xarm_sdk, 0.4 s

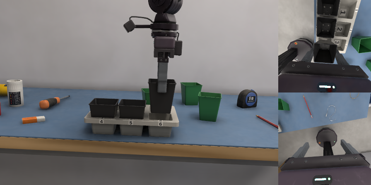R 376 22 342, 0 0 -100, 0 -100 0, 110. L 422 480 132, 0 0 -100, 100 8 0, 68. Camera -223 453 247, 97 13 -21, 14 -99 3
right.set_servo_cartesian([376.3, 21.8, 341.9, 179.9, 0.2, 0.0])
right.set_gripper_position(850)
left.set_servo_cartesian([422.3, 480.2, 132.1, -179.8, -0.1, 94.6])
left.set_gripper_position(528)

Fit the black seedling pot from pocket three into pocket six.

right.set_servo_cartesian([375.2, 22.2, 342.3, 179.9, 0.1, 0.0])
left.set_servo_cartesian([420.4, 480.4, 106.7, -179.9, -0.1, 94.6])
left.set_gripper_position(497)
